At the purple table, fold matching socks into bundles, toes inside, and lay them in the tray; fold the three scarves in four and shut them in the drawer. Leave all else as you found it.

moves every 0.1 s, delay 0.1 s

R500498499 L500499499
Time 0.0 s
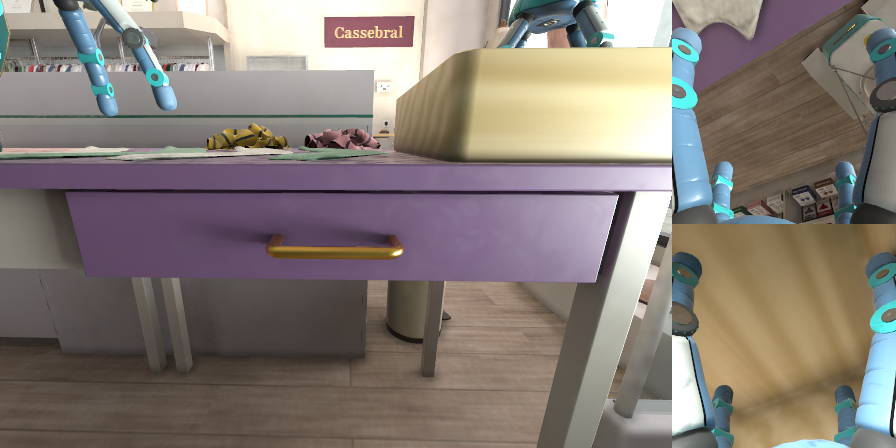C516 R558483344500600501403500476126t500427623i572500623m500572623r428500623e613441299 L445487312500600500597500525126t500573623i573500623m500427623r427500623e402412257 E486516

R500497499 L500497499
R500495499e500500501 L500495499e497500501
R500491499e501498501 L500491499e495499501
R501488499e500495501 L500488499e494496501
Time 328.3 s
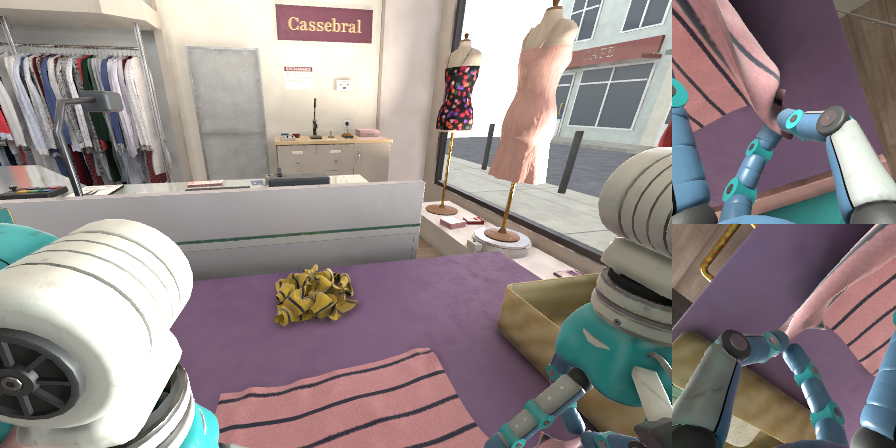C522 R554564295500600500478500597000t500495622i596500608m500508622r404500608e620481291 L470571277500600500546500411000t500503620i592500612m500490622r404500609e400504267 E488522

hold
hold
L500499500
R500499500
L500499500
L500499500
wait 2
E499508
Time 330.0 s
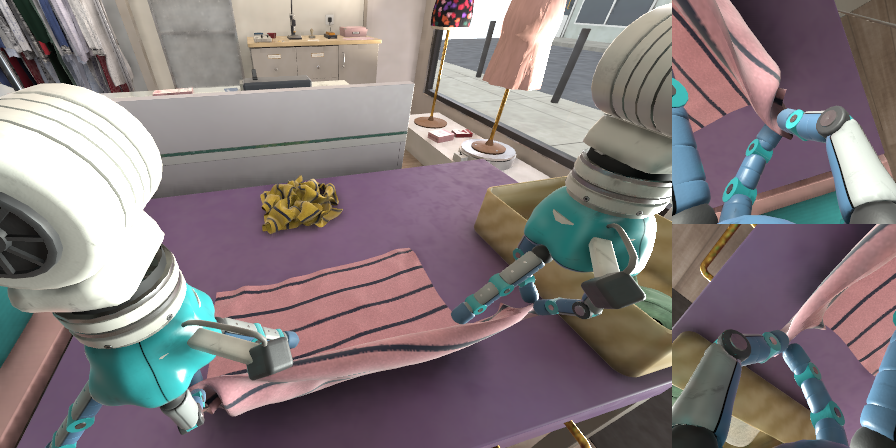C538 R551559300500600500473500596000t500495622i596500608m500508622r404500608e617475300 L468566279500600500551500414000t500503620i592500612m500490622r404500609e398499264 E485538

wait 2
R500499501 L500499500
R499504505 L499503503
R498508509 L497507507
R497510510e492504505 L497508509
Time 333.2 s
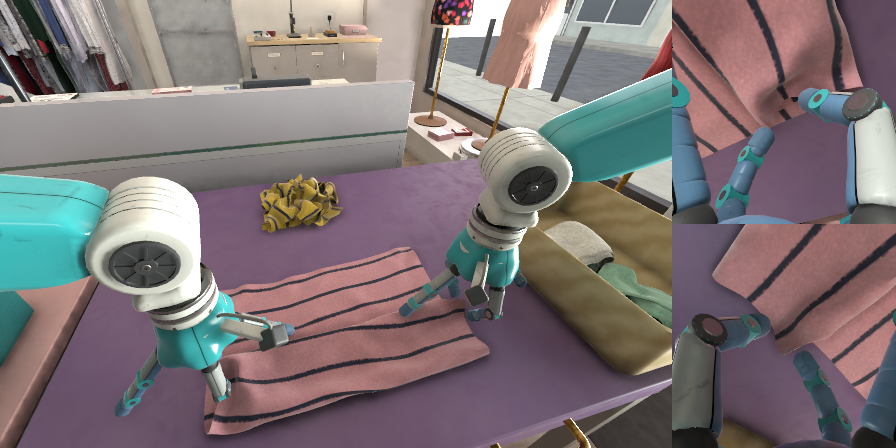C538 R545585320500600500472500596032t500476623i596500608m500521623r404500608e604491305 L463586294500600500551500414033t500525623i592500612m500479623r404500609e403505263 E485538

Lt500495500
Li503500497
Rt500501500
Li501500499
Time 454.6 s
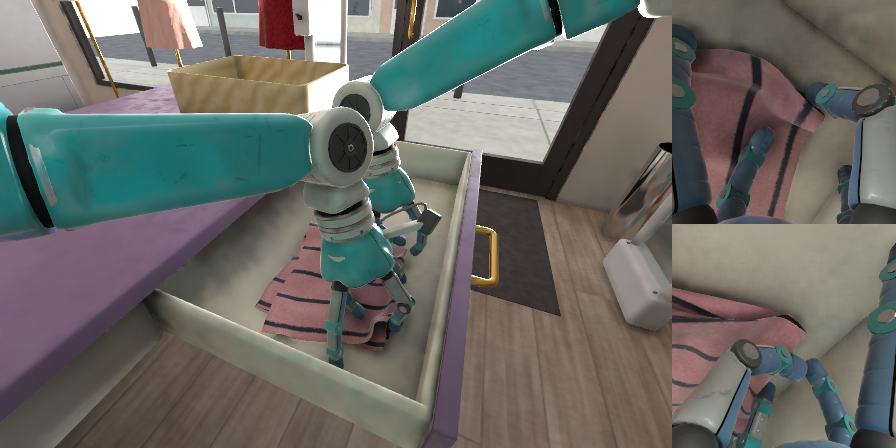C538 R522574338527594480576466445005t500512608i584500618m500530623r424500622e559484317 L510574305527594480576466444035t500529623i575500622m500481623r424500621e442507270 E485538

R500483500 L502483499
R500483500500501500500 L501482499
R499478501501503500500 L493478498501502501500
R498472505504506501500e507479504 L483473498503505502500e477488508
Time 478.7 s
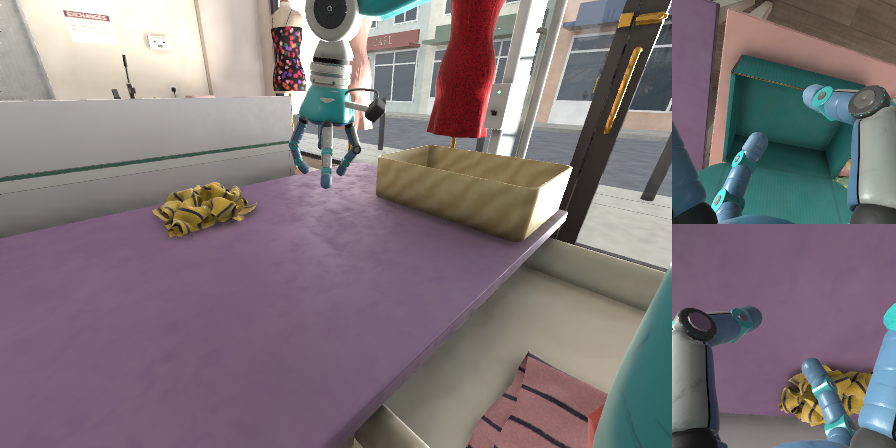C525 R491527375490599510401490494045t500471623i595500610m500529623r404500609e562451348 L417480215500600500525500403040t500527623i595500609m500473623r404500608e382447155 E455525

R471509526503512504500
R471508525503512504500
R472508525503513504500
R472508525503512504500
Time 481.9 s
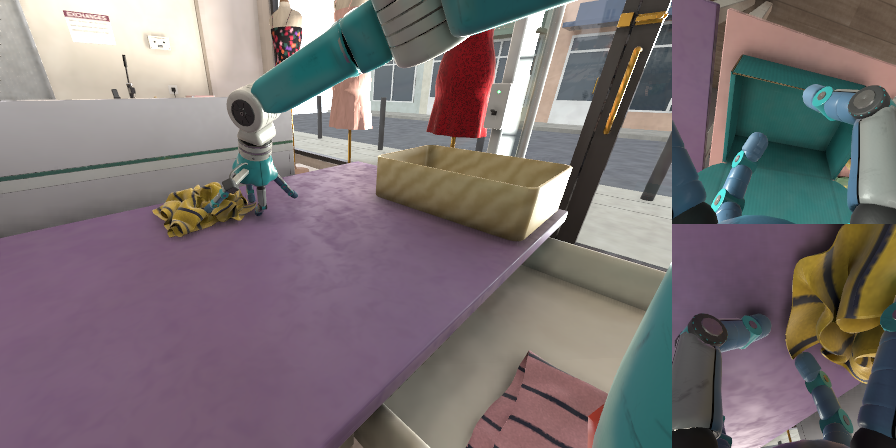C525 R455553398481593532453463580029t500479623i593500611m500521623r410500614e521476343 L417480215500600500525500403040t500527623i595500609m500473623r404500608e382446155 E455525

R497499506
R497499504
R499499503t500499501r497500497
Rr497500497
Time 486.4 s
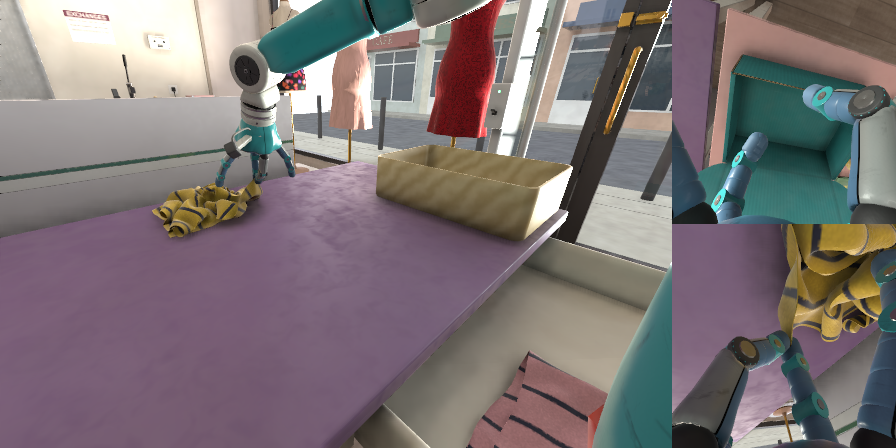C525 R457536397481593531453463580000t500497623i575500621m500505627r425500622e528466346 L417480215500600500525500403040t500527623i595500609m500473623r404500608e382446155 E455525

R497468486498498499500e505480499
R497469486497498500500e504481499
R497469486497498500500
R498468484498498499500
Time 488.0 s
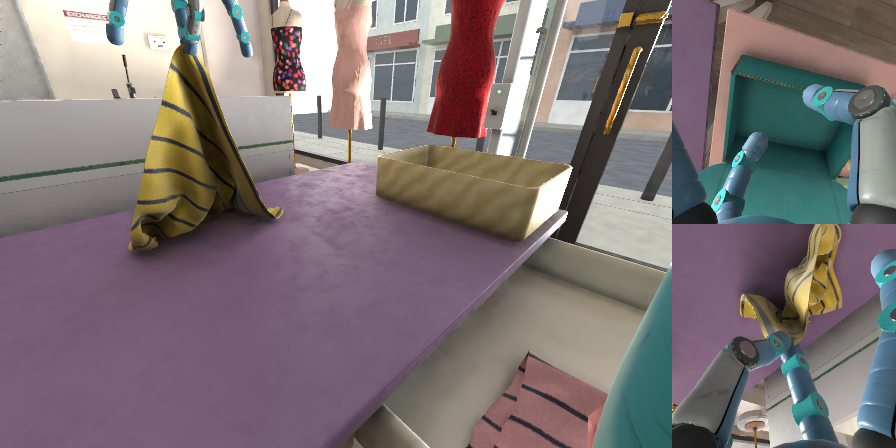C525 R452482355484597515434478572000t500497623i575500621m500505627r425500622e533434340 L417480215500600500525500403040t500527623i595500609m500473623r404500608e382447155 E455525

R500470467
R500471467
R500471466499500500500
R499471466
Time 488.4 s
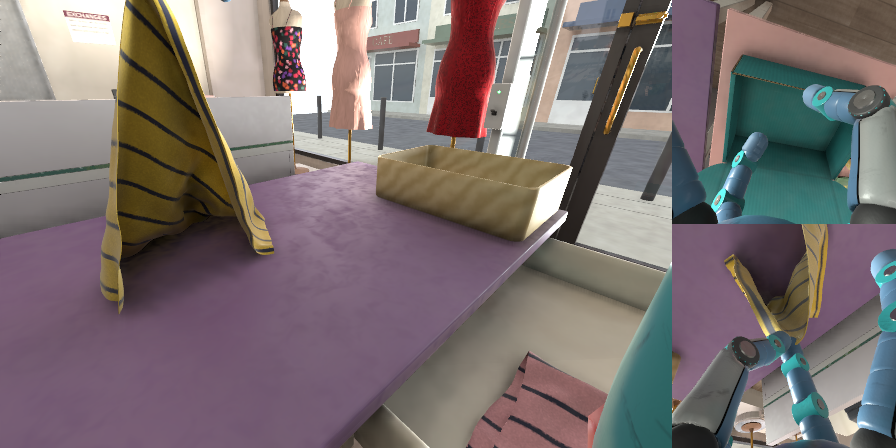C525 R452469340484598514433479571000t500497623i575500621m500505627r425500622e532427336 L417480215500600500525500403040t500527623i595500609m500473623r404500608e382447155 E455525

R500473468
R500483480e499490492
R501493493e501495496
Re501499499
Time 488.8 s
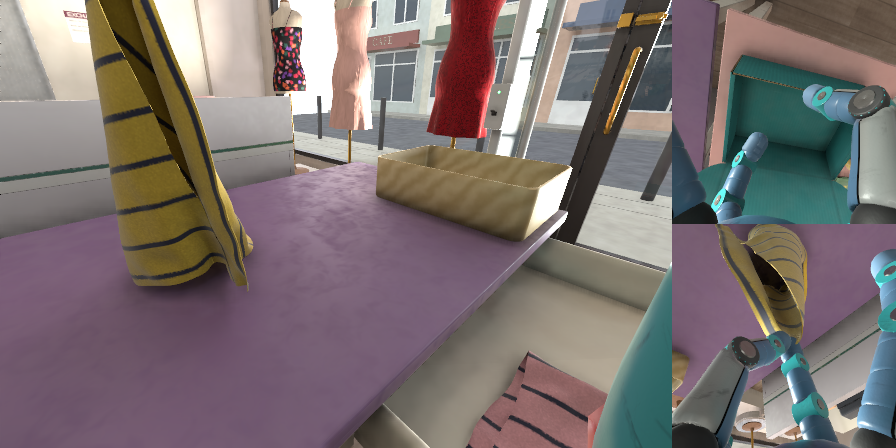C525 R452460329484598513433479571000t500497623i575500621m500505627r425500622e531421332 L417480215500600500525500403040t500527623i595500609m500473623r404500608e382447155 E455525

R500499500
hold
R501496499500499501500 L501496499
R501491500e499502506 L501491499e499494501
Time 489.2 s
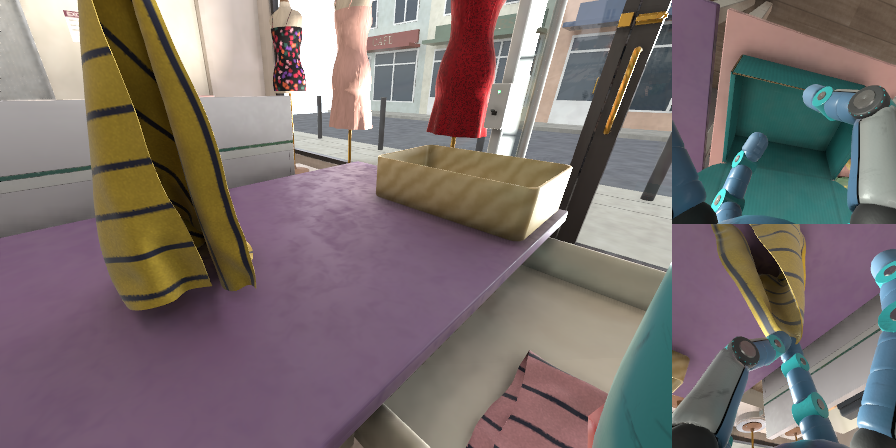C525 R451460329484598513433479571000t500497623i575500621m500505627r425500622e531420331 L417480215500600500525500403040t500527623i595500609m500473623r404500608e382446155 E455525

R501485500e496500508 L501485500e499489501
R500480499e495495506 L501481500e499484501
R501476499e495492504 L501477499e500482501
R501474499e496489503 L501475499e500482502
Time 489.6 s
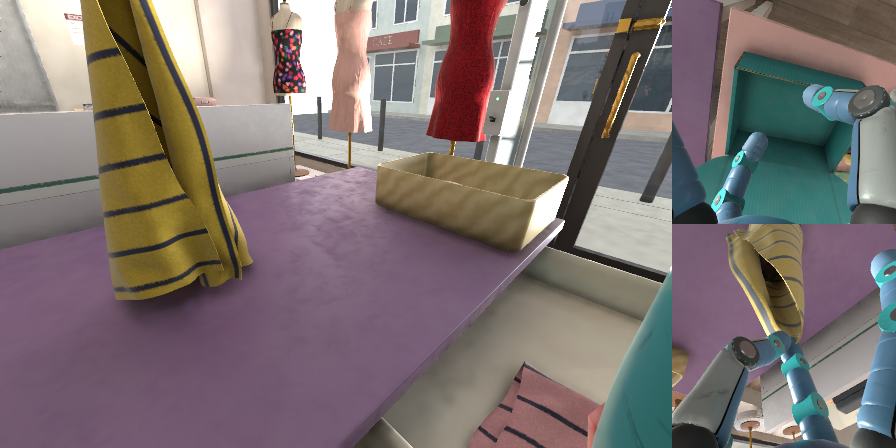C525 R451459329483598513433479571000t500497623i575500621m500505627r425500622e530426334 L417479215500600500525500403040t500527623i595500609m500473623r404500608e382448156 E455525

R501476499e496488502 L501476499e500482502
R500480500e497487502 L500480499e500482500
R500480500e497487502 L500479500e500481500
R501479499e498486502 L501479500e500481501
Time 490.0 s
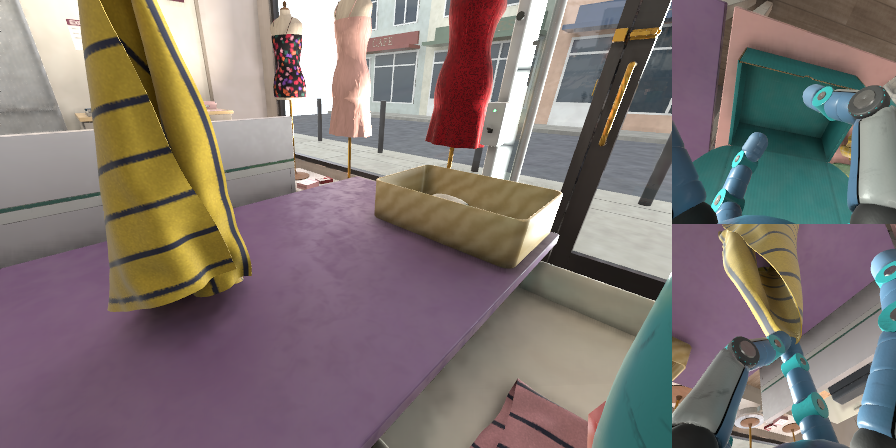C525 R451459330483598513433479571000t500497623i575500621m500505627r425500622e528430335 L417479215500600500525500403040t500527623i595500609m500473623r404500608e381449156 E455525

R501479499e498485502 L501479499e500482500
R501478499e498485501 L501478499e500481500
R501479499e498486501 L500479499e500482500
R501481500e498487502 L501482499e500483500
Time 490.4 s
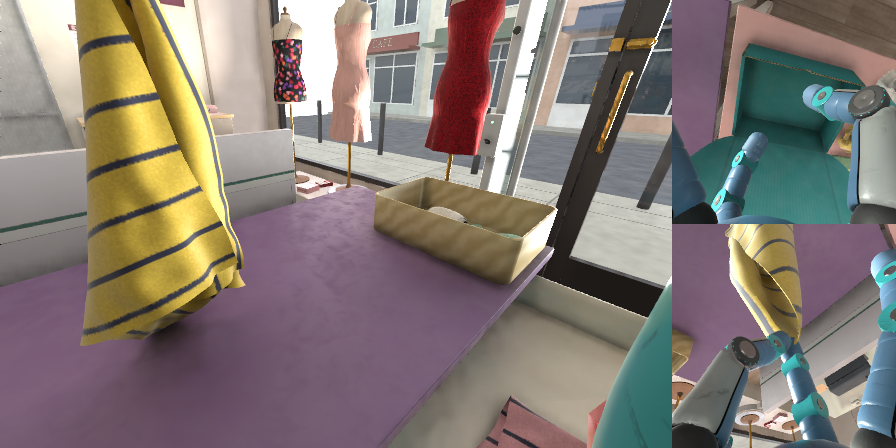C525 R451458329483598513433479571000t500497623i575500621m500505627r425500622e527432335 L417478215500600500525500403040t500527623i595500609m500473623r404500608e381449156 E455525

R500480500e497486502 L501481500e500482500
R500479499e497485501 L501479500e500481501
R501479499e498486501 L500479499e500481500
R501479499e497486501 L500479499e500482500
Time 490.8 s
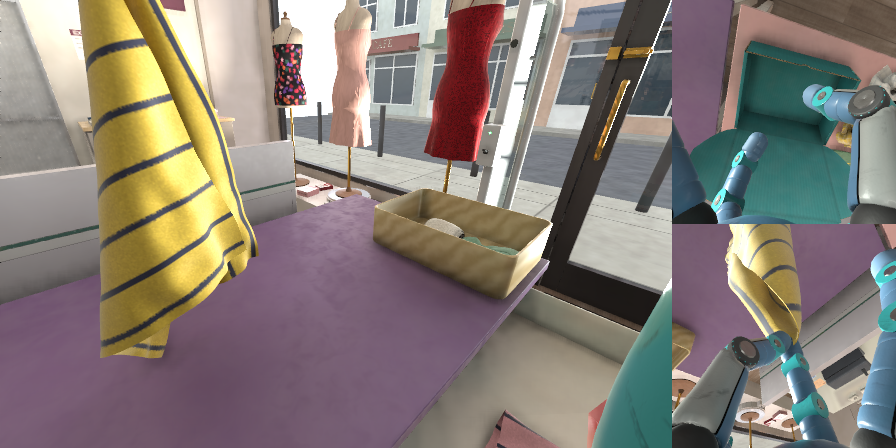C525 R451459330483598513433479571000t500497623i575500621m500505627r425500622e526435336 L417479215500600500525500403040t500527623i595500609m500473623r404500608e381450157 E455525

R501479499e497487501 L501479499e500482501
R501481500e497488502 L501481499e500483501
R500481500e497488502 L501481499e499483500
R500482499e497488502 L501482500e499482500
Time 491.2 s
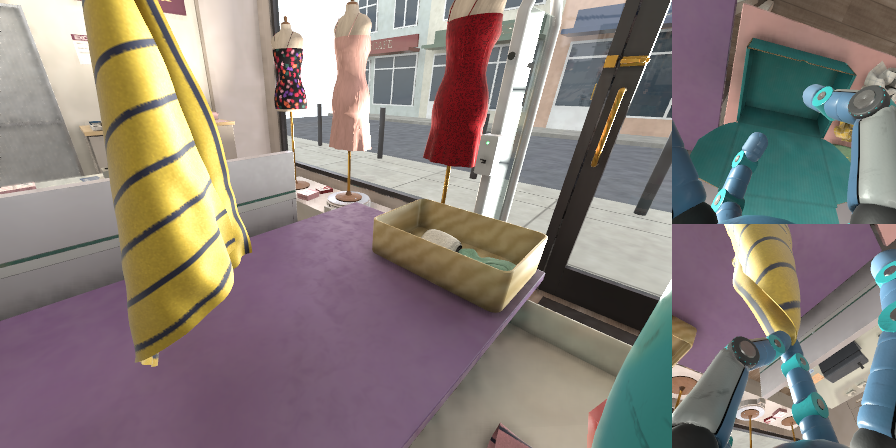C525 R451459330483598513433479571000t500497623i575500621m500505627r425500622e525437337 L417479215500600500525500403040t500527623i595500609m500473623r404500608e381450157 E455525

R501485499e497491503 L500486500e499484499
R501491499e497498503 L500492499
Re497502501 L501496499
hold
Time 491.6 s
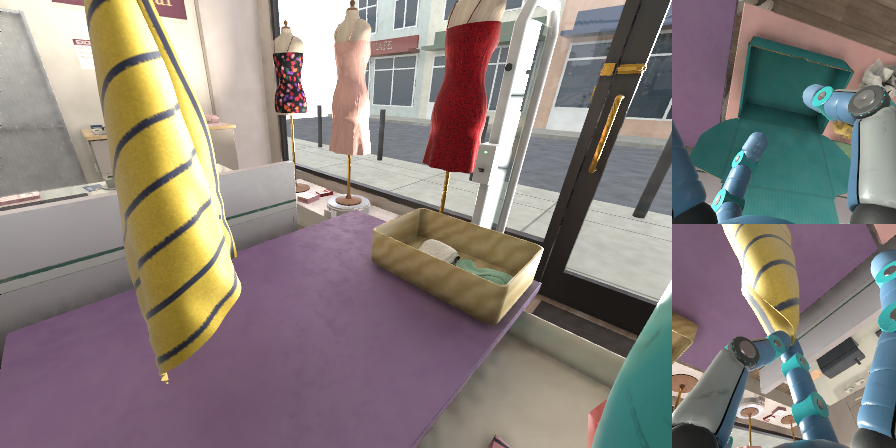C525 R451461330483598513433479571000t500497623i575500621m500505627r425500622e523440338 L416481215500600500525500403040t500527623i595500609m500473623r404500608e381451157 E455525

hold
hold
hold
B498500500
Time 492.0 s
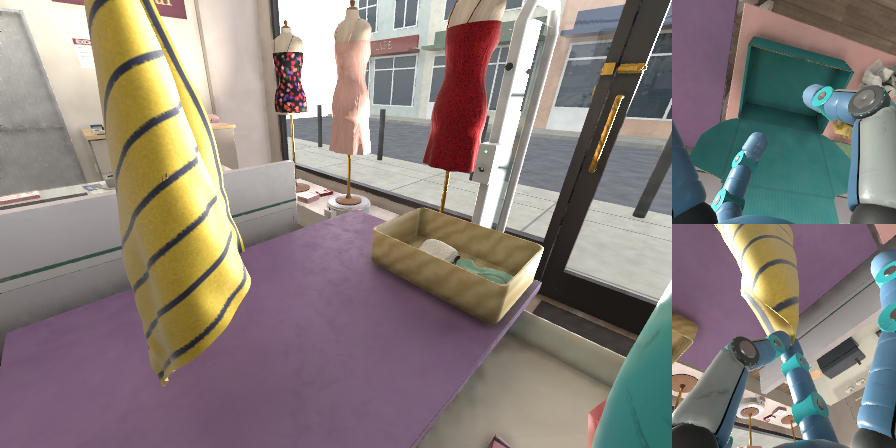C525 R451461330483598513433479571000t500497623i575500621m500505627r425500622e523440338 L417481215500600500525500403040t500527623i595500609m500473623r404500608e381450157 E455525

B488500500
B473500500
B463500500
B460500501
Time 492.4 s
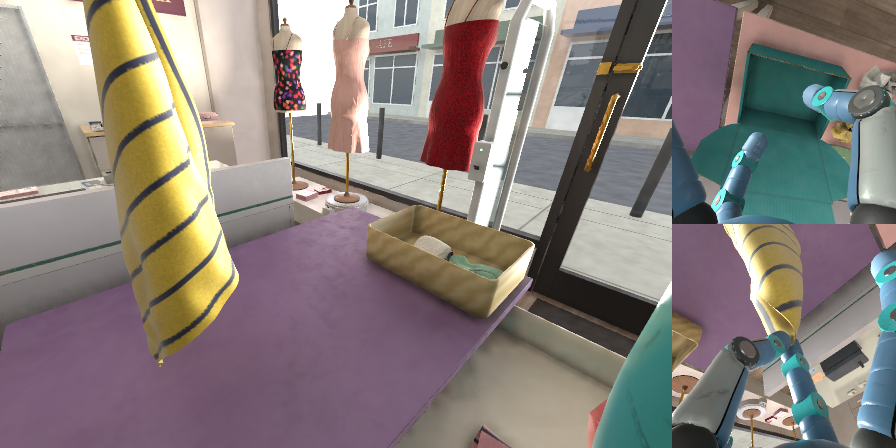C526 R451461330484598512433480571000t500497623i575500621m500505627r425500622e523440338 L417481215501600500525499403040t500527623i595500609m500473623r404500608e381450157 E455525

B466500501
B480500501
hold
hold
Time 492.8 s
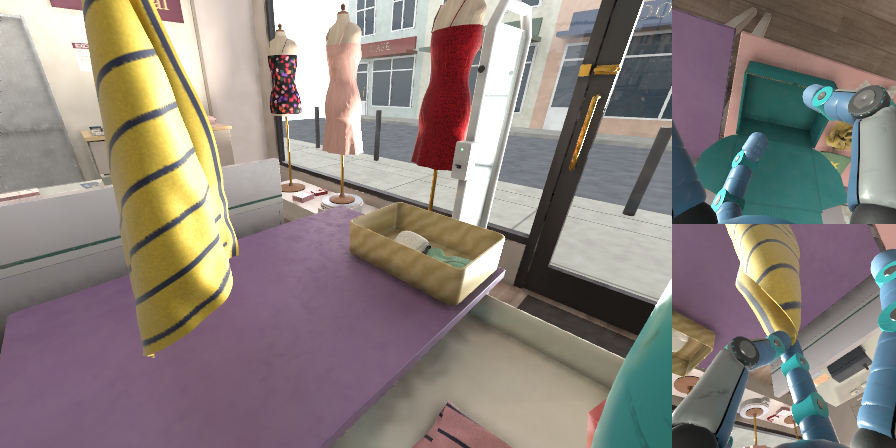C525 R451460330483598513433479571000t500497623i575500621m500505627r425500622e522441339 L417480215500600500525500403040t500527623i595500609m500473623r404500608e380450157 E455525

hold
hold
hold
hold
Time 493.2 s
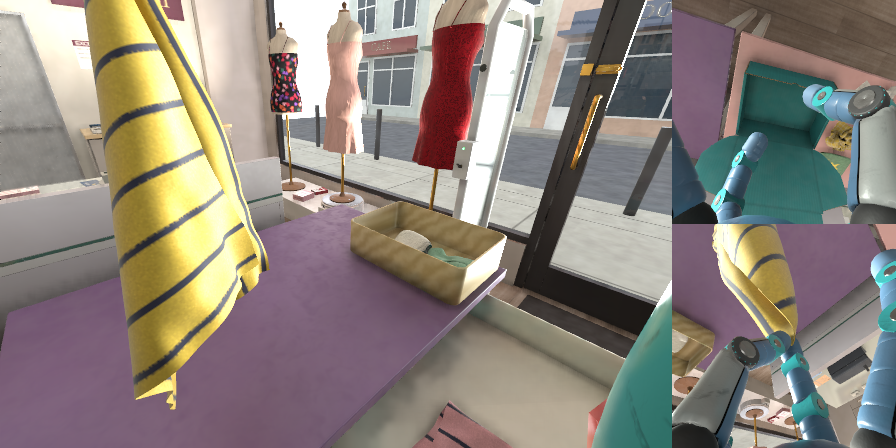C525 R451461330483598513433479571000t500497623i575500621m500505627r425500622e523441338 L417480215500600500525500403040t500527623i595500609m500473623r404500608e381450157 E455525

hold
hold
hold
hold
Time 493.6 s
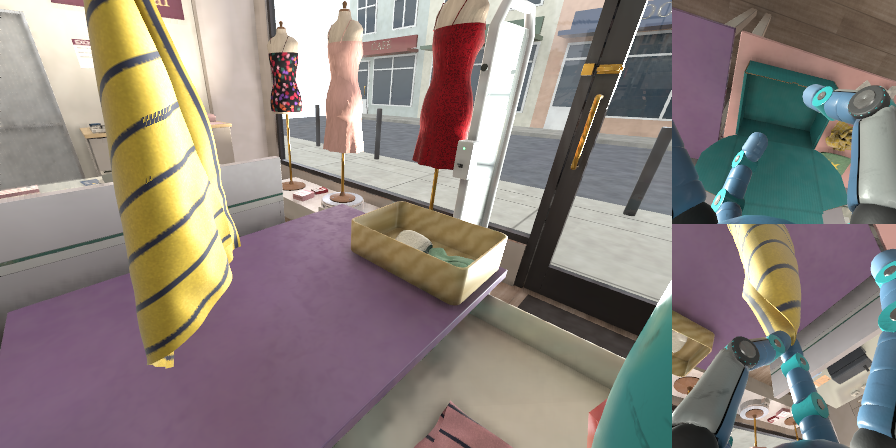C525 R451461330483598513433479571000t500497623i575500621m500505627r425500622e523440338 L417480215500600500525500403040t500527623i595500609m500473623r404500608e381450157 E455525

E508495
E532483
E562468
E584457
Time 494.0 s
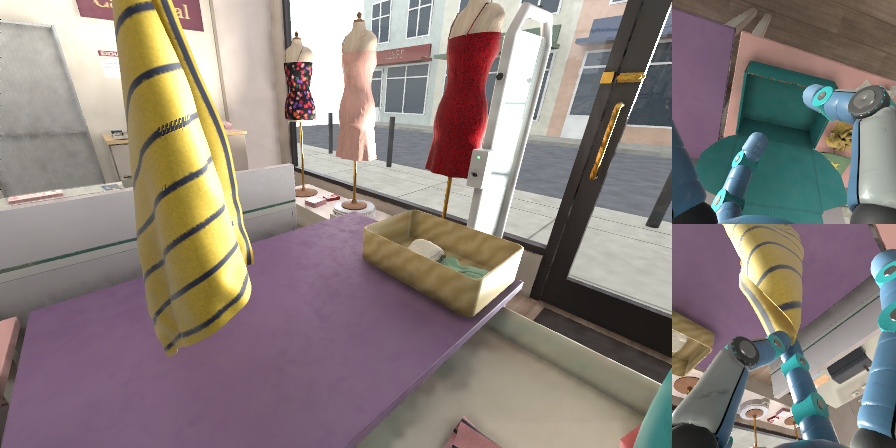C523 R459462333484598514438479576000t500497623i575500621m500505627r425500622e531441335 L416481221500600500518500402040t500527623i595500609m500473623r404500608e376451165 E459523

E585456
E564466
hold
hold
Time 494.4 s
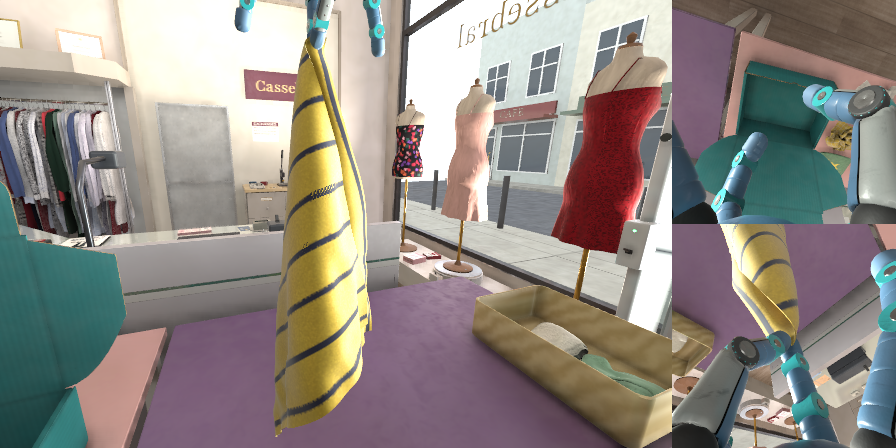C513 R495466339490598518466479592000t500497623i575500621m500505627r425500622e564445318 L418485247500600500485500401040t500527623i595500609m500473623r404500608e363455207 E478513

hold
hold
hold
hold
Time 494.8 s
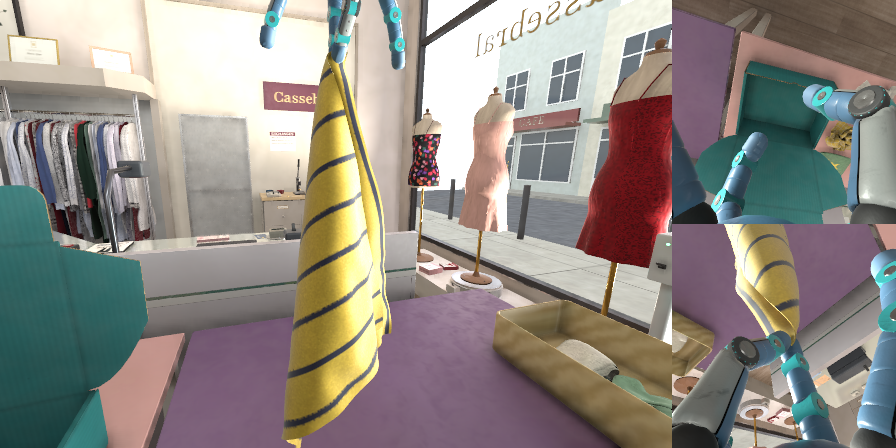C512 R498466339490598519469479593000t500497623i575500621m500505627r425500622e567446316 L419486250500600500482500402040t500527623i595500609m500473623r404500608e362456211 E480512

hold
hold
hold
hold
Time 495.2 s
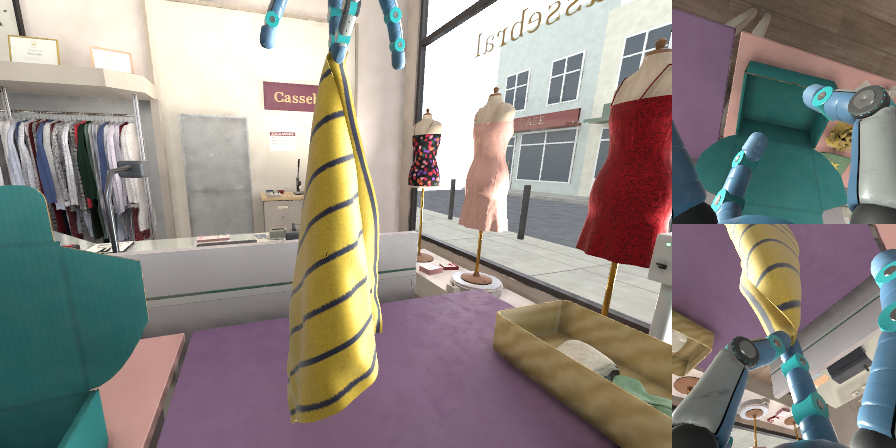C512 R498466339490598519469479593000t500497623i575500621m500505627r425500622e567446316 L419486250500600500482500402040t500527623i595500609m500473623r404500608e362456211 E480512

hold
hold
hold
hold
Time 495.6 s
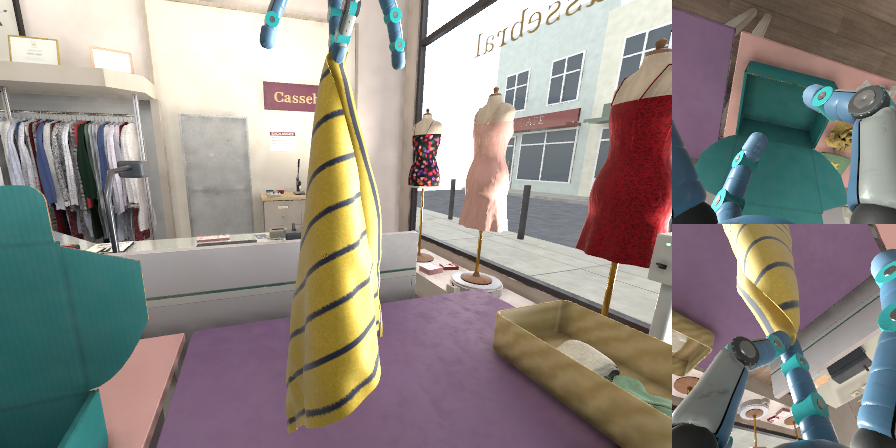C512 R498466339490598519469479593000t500497623i575500621m500505627r425500622e567446316 L419486250500600500482500402040t500527623i595500609m500473623r404500608e362456211 E480512

hold
hold
hold
hold
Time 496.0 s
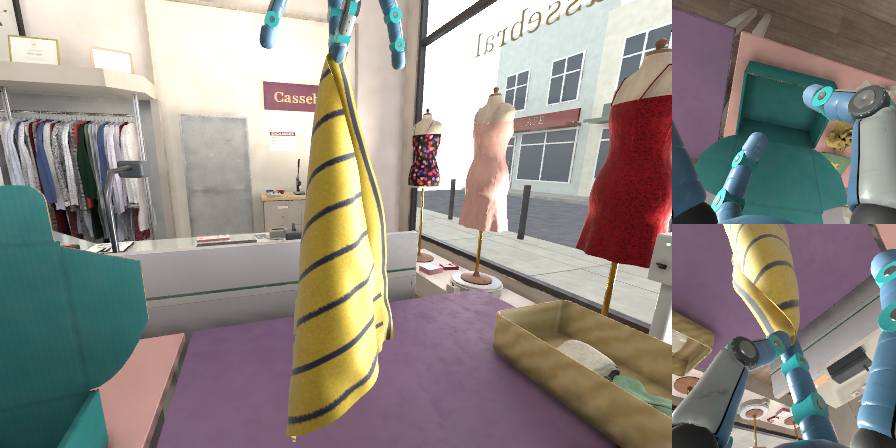C512 R498466339490598518469479593000t500497623i575500621m500505627r425500622e567446316 L419486250500600500482500402040t500527623i595500609m500473623r404500608e362456211 E480512

hold
hold
hold
hold
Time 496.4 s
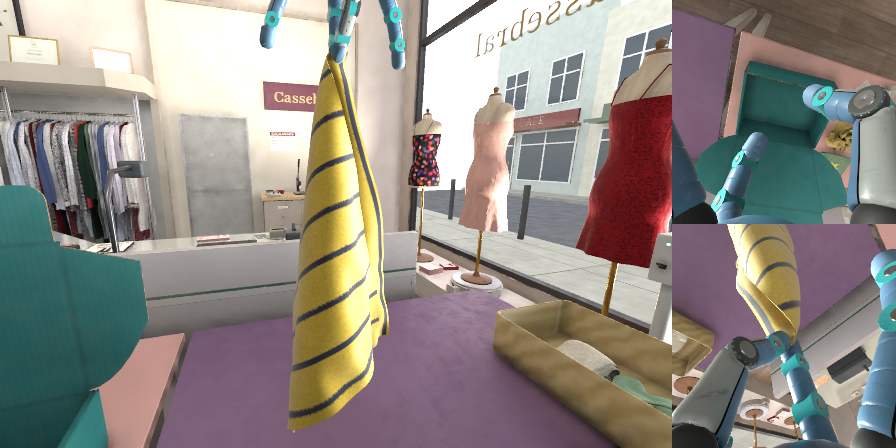C512 R498466339490598519469479593000t500497623i575500621m500505627r425500622e567446316 L419486250500600500482500402040t500527623i595500609m500473623r404500608e362456211 E480512

hold
hold
hold
hold
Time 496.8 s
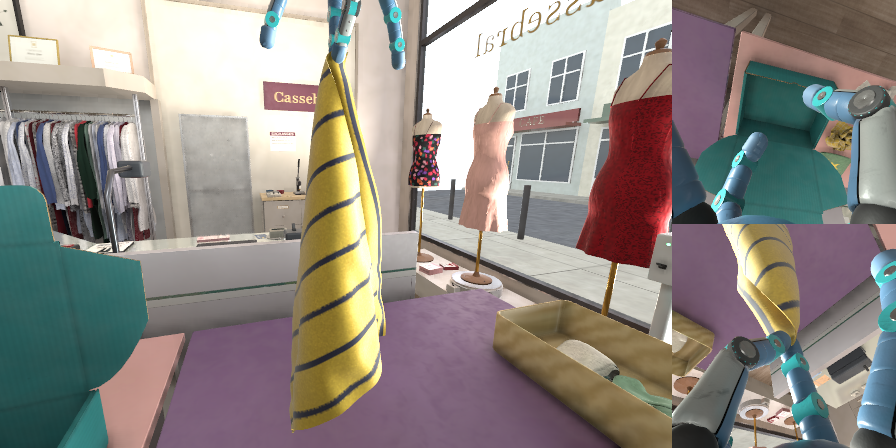C512 R498466339490598519469479593000t500497623i575500621m500505627r425500622e567446316 L419486250500600500482500402040t500527623i595500609m500473623r404500608e362456211 E480512

hold
hold
hold
hold
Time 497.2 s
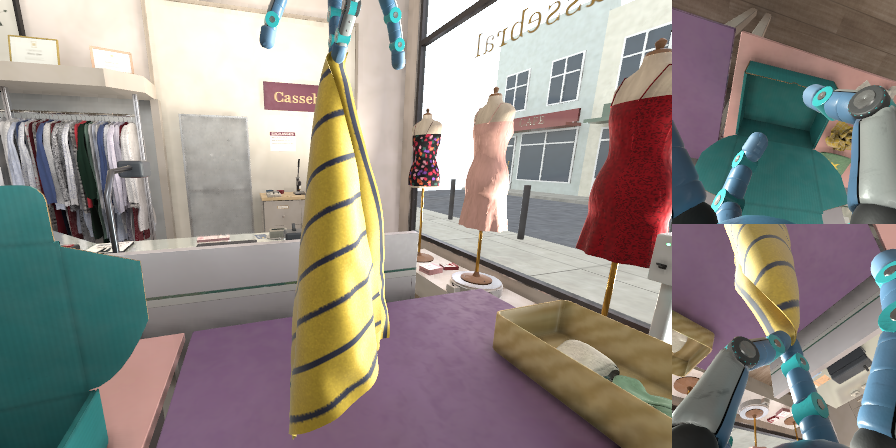C512 R498466339490598519469479593000t500497623i575500621m500505627r425500622e567446316 L419486250500600500482500402040t500527623i595500609m500473623r404500608e362456211 E480512

hold
hold
hold
hold
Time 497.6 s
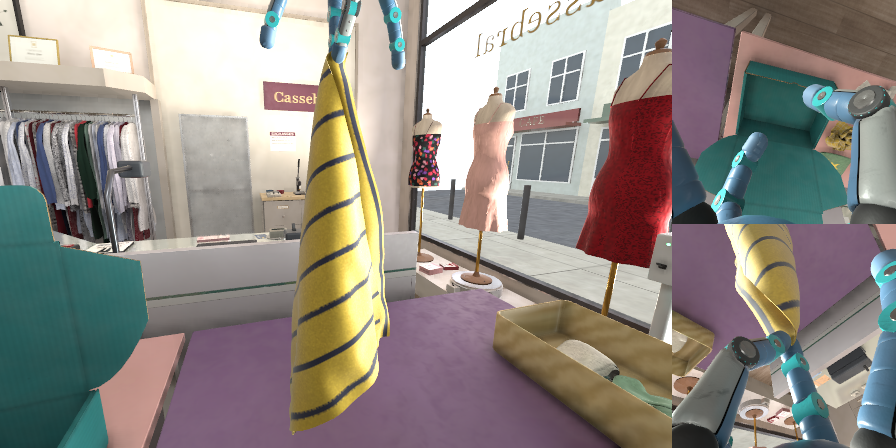C512 R498466339490598518469479593000t500497623i575500621m500505627r425500622e567446316 L419486250500600500482500402040t500527623i595500609m500473623r404500608e362456211 E480512

hold
hold
hold
hold
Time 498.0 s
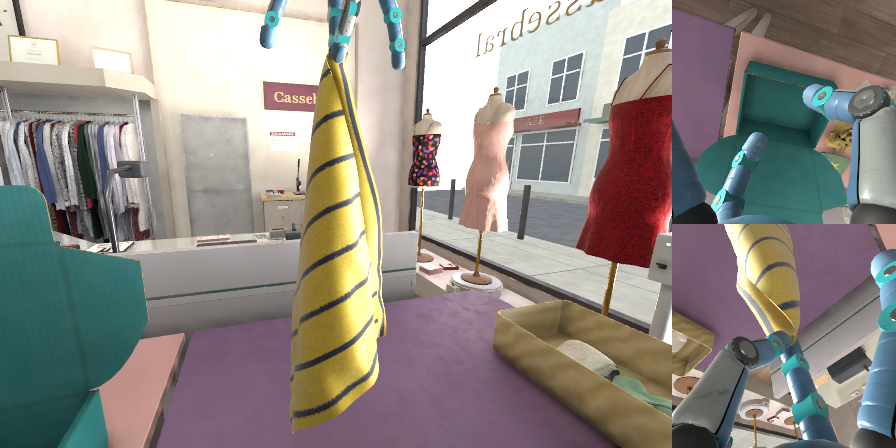C512 R498466339490598519469479593000t500497623i575500621m500505627r425500622e567446316 L419486250500600500482500402040t500527623i595500609m500473623r404500608e362456211 E480512

hold
hold
hold
hold
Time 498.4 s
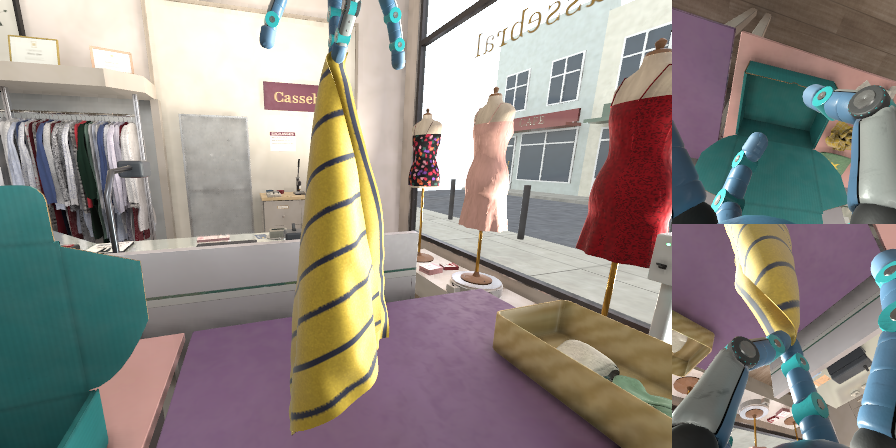C512 R498466339490598518469479593000t500497623i575500621m500505627r425500622e567446316 L419486250500600500482500402040t500527623i595500609m500473623r404500608e362456211 E480512

hold
hold
hold
hold
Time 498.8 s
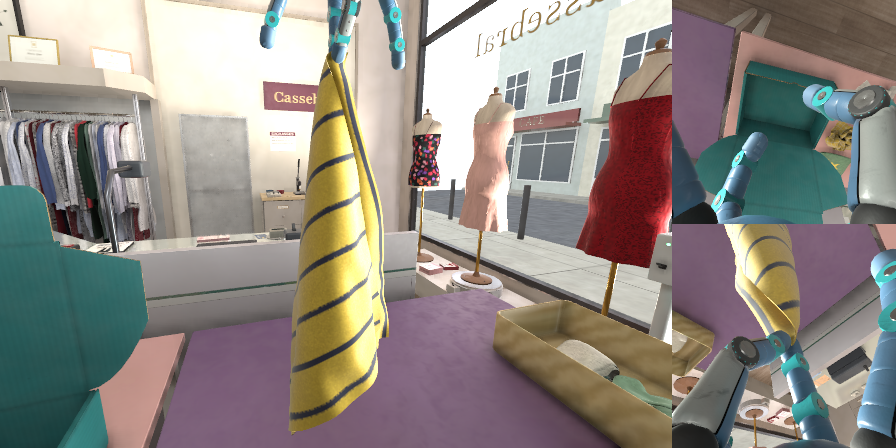C512 R498466339490598518469479593000t500497623i575500621m500505627r425500622e567446316 L419486250500600500482500402040t500527623i595500609m500473623r404500608e362456211 E480512

hold
hold
hold
hold
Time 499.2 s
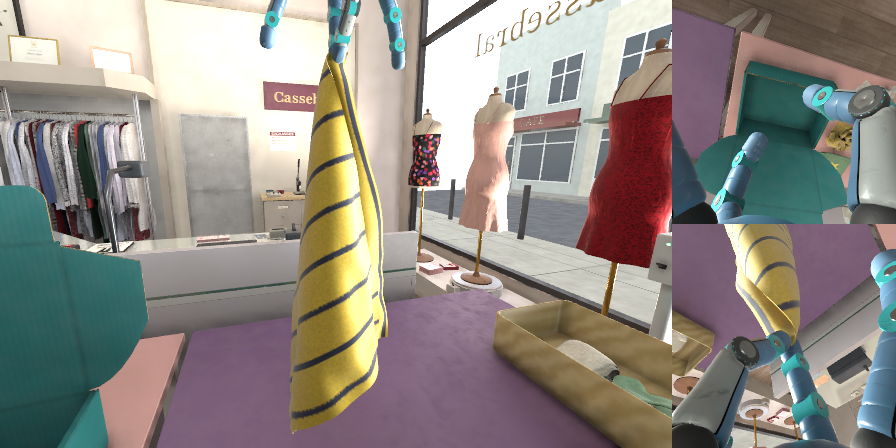C512 R498466339490598518469479593000t500497623i575500621m500505627r425500622e567446316 L419486250500600500482500402040t500527623i595500609m500473623r404500608e362456211 E480512

R503500501500492499500e506495498
R507502502501484497500e511490496
R509502503501481496500e510491496
R508502503501481497500e508496498
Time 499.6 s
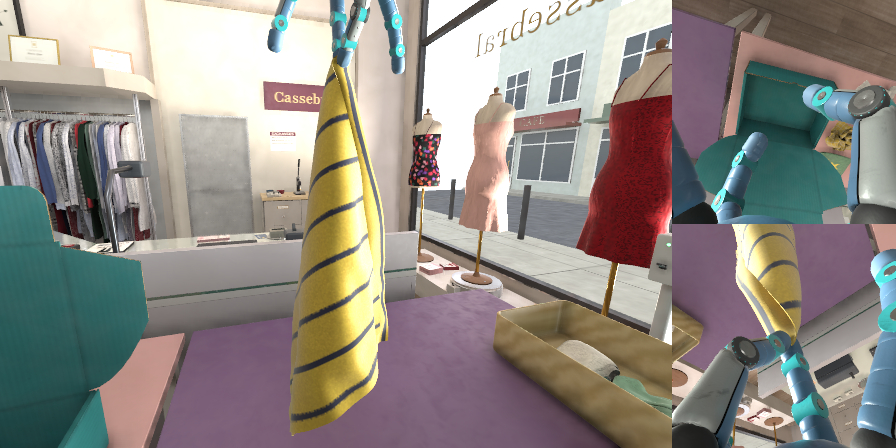C512 R500467340490598518454480587000t500497623i575500621m500505627r425500622e570443315 L419486250500600500482500402040t500527623i595500609m500473623r404500608e362456211 E480512

R507501503501482497500e508495497
R507502503501482496500e507495497
R508502504501481497500e507499499
R508502503500481497500
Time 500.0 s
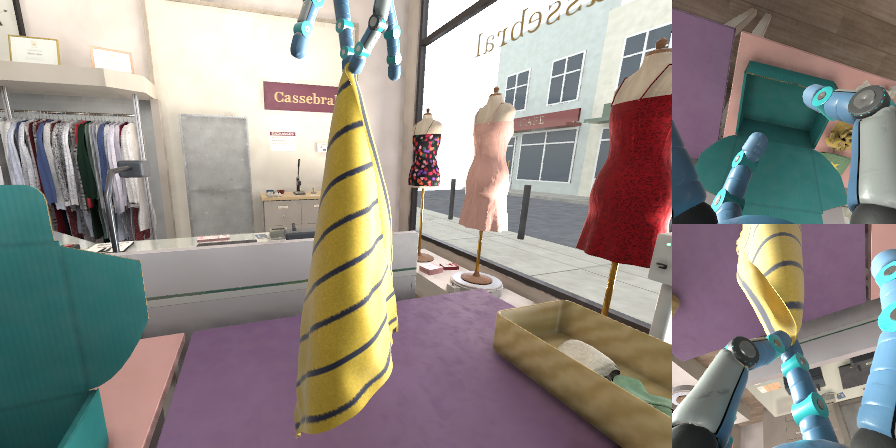C512 R503468342491598517431482570000t500497623i575500621m500505627r425500622e573441313 L419486250500600500482500402040t500527623i595500609m500473623r404500608e362455211 E480512

R508502503501481496500
R507502503501481496500
R507502503501481497500
R508502503501482497500
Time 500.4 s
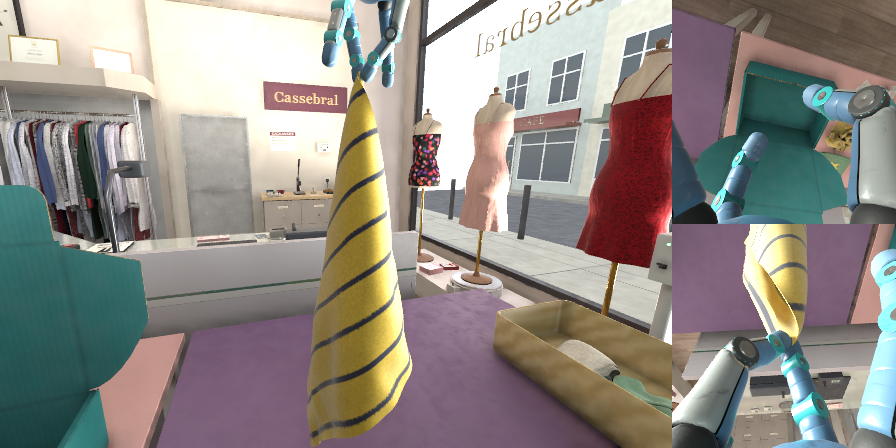C512 R507470343492599515413486547000t500497623i575500621m500505627r425500622e575443314 L419486250500600500482500402040t500527623i595500609m500473623r404500608e362455211 E480512

R508502503501482496500
R507502503501481496500
R507501503501481497500
R507502503501481497500
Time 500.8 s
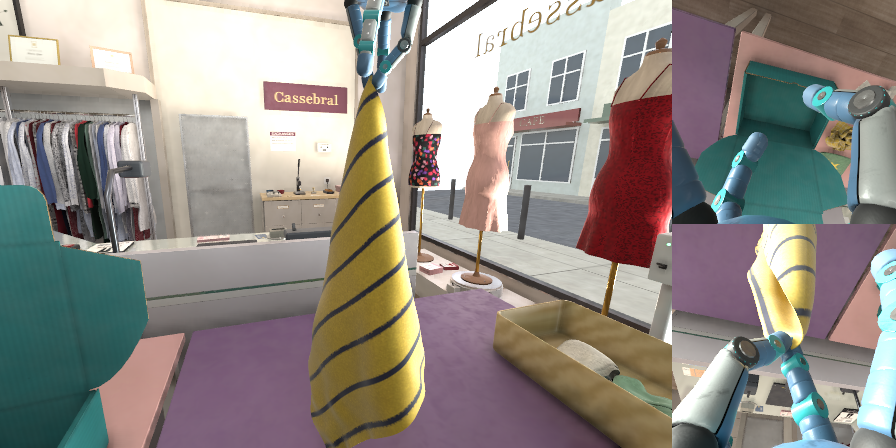C512 R510471345493599514402490520000t500498623i575500621m500504627r425500622e577445314 L419486250500600500482500402040t500527623i595500609m500473623r404500608e362455211 E480512

R508502503501481496500
R508502503501482496500
R507502503501482497500e505500499
R507502503501482497500e507496497
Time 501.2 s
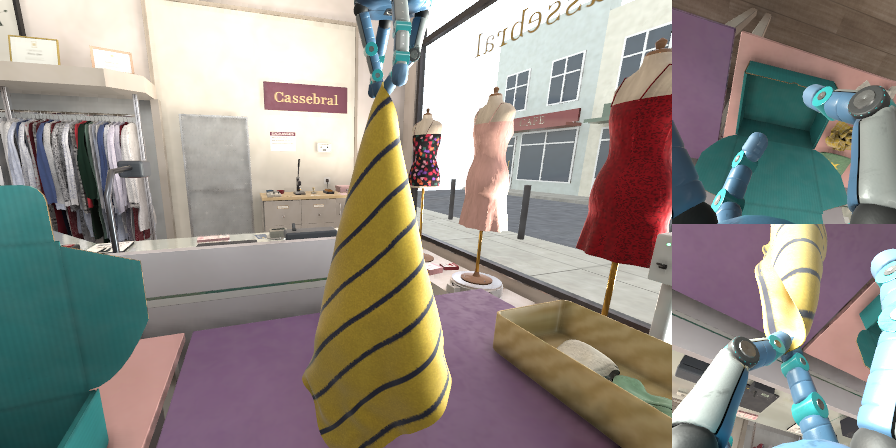C512 R513473347494599513400496491000t500498623i575500621m500504627r425500622e578446315 L419486250500600500482500402040t500527623i595500609m500473623r404500608e362455211 E480512

R507501502501481497500e505493497
R505501502501481497500e504497498
R503501501501482497500e501501500
R501501500501481497500
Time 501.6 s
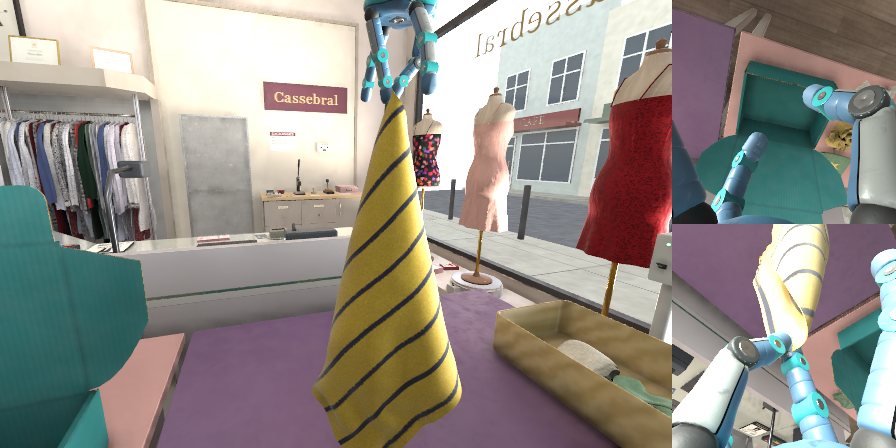C512 R516474349495599513407501463000t500498623i575500621m500504627r425500622e581444314 L419486250500600500482500402040t500527623i595500609m500473623r404500608e362455212 E480512

R500500499501481497500
R500500499501481498500
R500500499500481498500t500524481
R500499499501482498500
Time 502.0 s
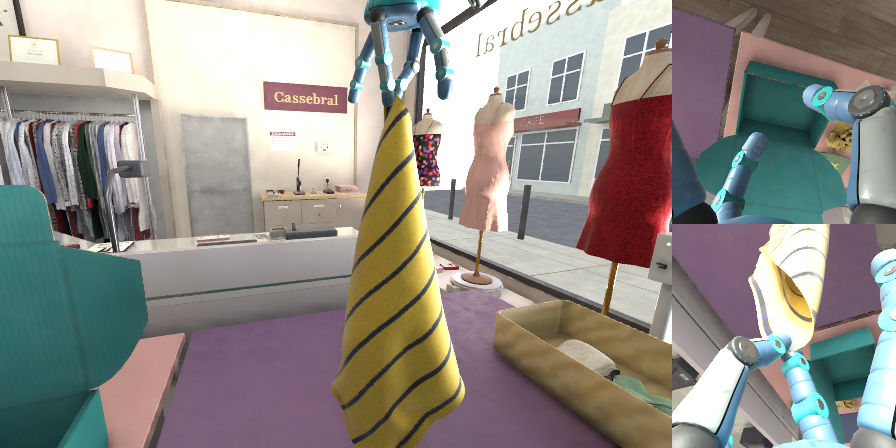C512 R516475349495599513422505438000t500498623i575500621m500504627r425500622e581446314 L419485250500600500482500402040t500527623i595500609m500473623r404500608e362455212 E480512

R500500499501482498500
R500500498501481498500
R501500499501481498500
R501500499501481497500e500499500
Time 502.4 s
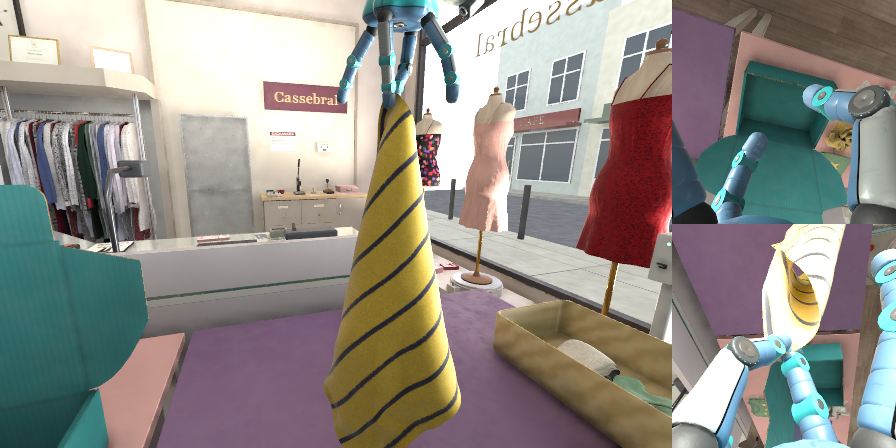C512 R516475349495599513443508418000t500498623i575500621m500504627r425500622e581447315 L419485250500600500482500402040t500527623i595500609m500473623r404500608e362455211 E480512

R500500499501482497500
R500499498501482498500
R500500498501481498500
R501500499501481497500
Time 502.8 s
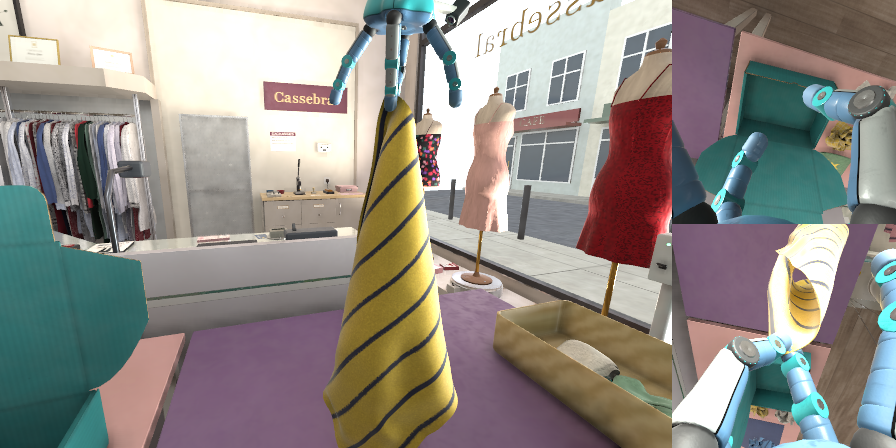C512 R516476349495599513469511406000t500498623i575500621m500505627r425500622e581447315 L419486250500600500482500402040t500527623i595500609m500473623r404500608e362456211 E480512

R501500499501481497500
R500500499501481498500
R500500499500481498500
R500500499500482497500
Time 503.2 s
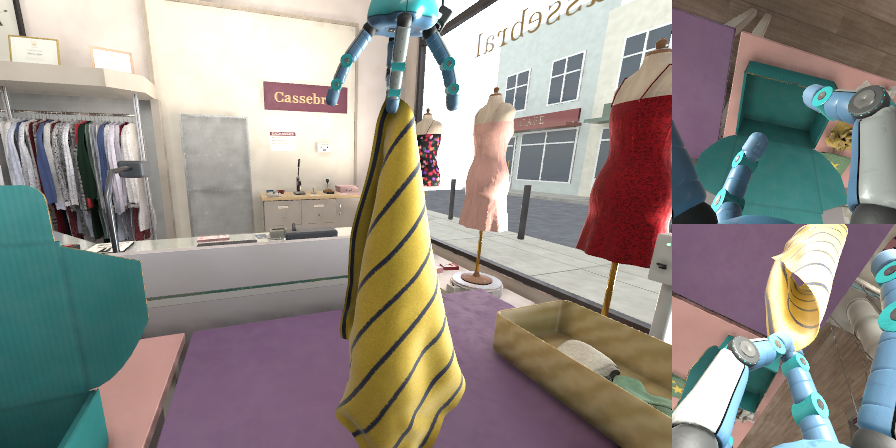C512 R516477349495599513498513401000t500498623i575500621m500505627r425500622e581448315 L419486250500600500482500402040t500527623i595500609m500473623r404500608e362456211 E480512

R500500499501482498500
R500500499501481498500e502499499
R501500499501481498500
R501499499501483498500
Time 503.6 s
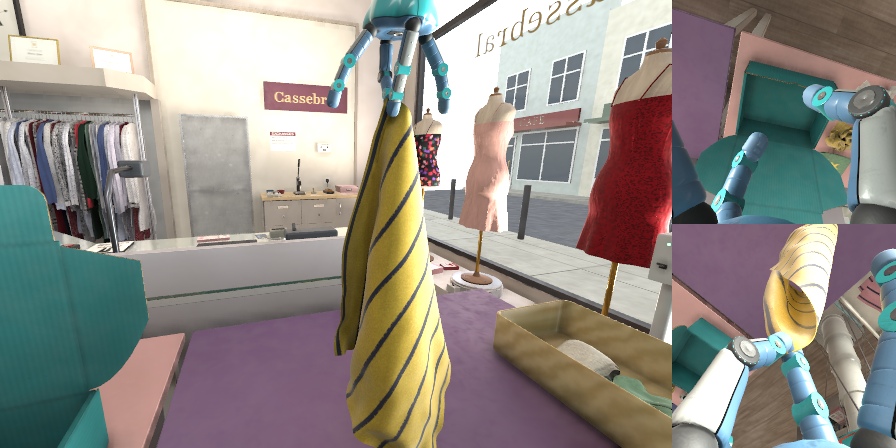C512 R516478349496599513527513405000t500498623i575500621m500505627r425500622e581449315 L419486250500600500482500402040t500527623i595500609m500473623r404500608e362455211 E480512

R500499499501489498500
hold
R501498499500500500500
hold
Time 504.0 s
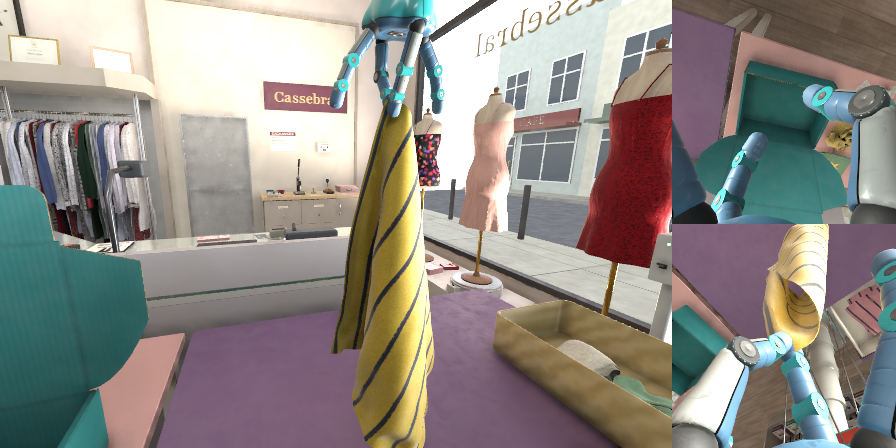C512 R516478349496599513540514409000t500498623i575500621m500505627r425500622e581449315 L419486250500600500482500402040t500527623i595500609m500473623r404500608e362455211 E480512

hold
hold
R500499498
hold
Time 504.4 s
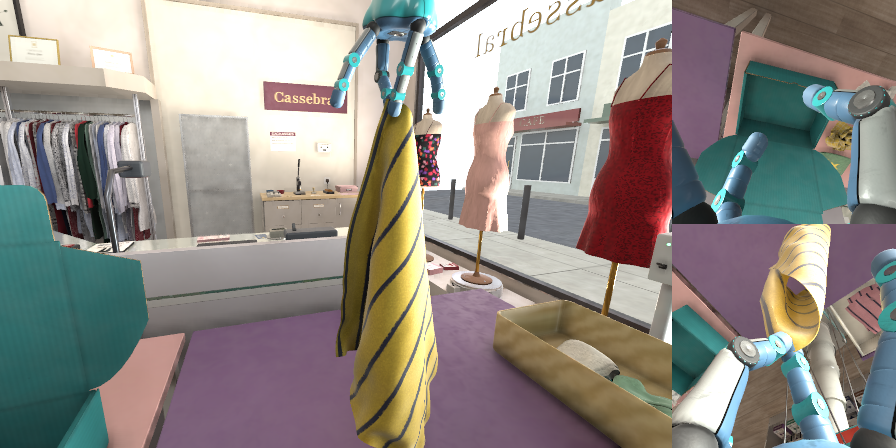C512 R516478349496599513539514409000t500498623i575500621m500505627r425500622e581449315 L419486250500600500482500402040t500527623i595500609m500473623r404500608e362455211 E480512

hold
R501498499
hold
hold
